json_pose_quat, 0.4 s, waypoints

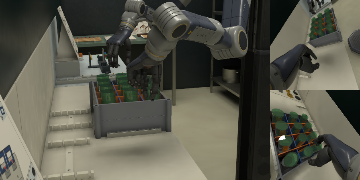R 479 -8 191, 0 1 -100, 77 63 0, 60, tips 15 9 124, 24 84 125, 7 84 125, -10 40 66, -21 39 59. L 465 456 191, 0 0 -100, -42 91 0, 5, tips 15 -32 124, 16 -61 125, 6 -43 74, -10 -40 66, -21 -39 60. Base. Camera 653 1382 475, -15 -95 -27, -99 17 -3
{"right": {"position": [0.479, -0.008, 0.191], "rotation": [0.005, -0.428, -0.904, -0.005], "gripper": 0.060, "thumb": [0.015, 0.009, 0.124], "index": [0.024, 0.084, 0.125], "middle": [0.007, 0.084, 0.125], "ring": [-0.010, 0.040, 0.066], "little": [-0.021, 0.039, 0.059]}, "left": {"position": [0.465, 0.456, 0.191], "rotation": [0.000, -0.216, 0.976, -0.001], "gripper": 0.005, "thumb": [0.015, -0.032, 0.124], "index": [0.016, -0.061, 0.125], "middle": [0.006, -0.043, 0.074], "ring": [-0.010, -0.040, 0.066], "little": [-0.021, -0.039, 0.060]}, "base": [0.000, 0.000, 0.000]}

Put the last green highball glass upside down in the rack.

{"right": {"position": [0.464, -0.079, 0.233], "rotation": [0.003, -0.485, -0.875, -0.001], "index": [0.024, 0.085, 0.125]}, "left": {"position": [0.465, 0.456, 0.192], "index": [0.015, -0.060, 0.125], "middle": [0.007, -0.043, 0.073], "little": [-0.021, -0.039, 0.059]}}
